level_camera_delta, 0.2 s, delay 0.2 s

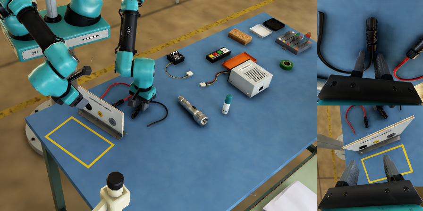R -206 899 919, 36 81 45, 68 10 -73, 60. L 23 1066 1071, 0 100 0, -82 1 57, 26. Camera 1081, 6 70 71, 100 -9 0

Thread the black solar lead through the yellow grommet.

L500499500500500500507
